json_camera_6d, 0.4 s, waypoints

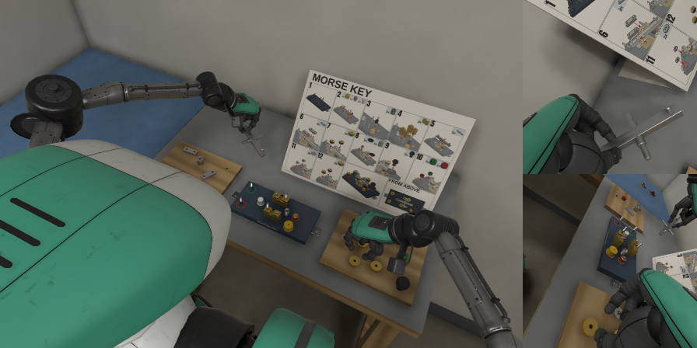R 225 178 861, 0 64 77, -77 -49 41, 10, tips 16 29 124, 15 65 125, 6 43 74, -10 40 66, -21 39 59. L -45 -131 1083, -9 53 84, -84 41 -35, 0, tips 15 -39 123, 15 -60 126, 7 -45 63, -10 -43 56, -22 -42 51. Base. Camera 849, 1 -64 -77
{"right": {"position": [0.225, 0.178, 0.861], "rotation": [-0.641, 0.586, -0.496, -0.768, -0.493, 0.409], "gripper": 0.010, "thumb": [0.016, 0.029, 0.124], "index": [0.015, 0.065, 0.125], "middle": [0.006, 0.043, 0.074], "ring": [-0.010, 0.040, 0.066], "little": [-0.021, 0.039, 0.059]}, "left": {"position": [-0.045, -0.131, 1.083], "rotation": [0.536, 0.739, -0.409, -0.840, 0.415, -0.351], "gripper": 0.000, "thumb": [0.015, -0.039, 0.123], "index": [0.015, -0.060, 0.126], "middle": [0.007, -0.045, 0.063], "ring": [-0.010, -0.043, 0.056], "little": [-0.022, -0.042, 0.051]}, "base": [0.000, 0.000, 0.000]}

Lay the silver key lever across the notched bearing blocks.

{"right": {"position": [0.225, 0.178, 0.860], "rotation": [-0.641, 0.587, -0.495, -0.768, -0.493, 0.409], "gripper": 0.011, "thumb": [0.015, 0.029, 0.124], "index": [0.015, 0.065, 0.125], "middle": [0.006, 0.043, 0.074], "ring": [-0.010, 0.040, 0.065], "little": [-0.021, 0.039, 0.059]}, "left": {"position": [-0.040, -0.140, 1.058], "rotation": [0.298, 0.822, -0.486, -0.954, 0.232, -0.192], "gripper": 0.000, "thumb": [0.020, -0.076, 0.102], "index": [0.026, -0.013, 0.095], "middle": [0.007, -0.045, 0.063], "ring": [-0.011, -0.043, 0.056], "little": [-0.021, -0.042, 0.051]}, "base": [0.000, 0.000, 0.000]}
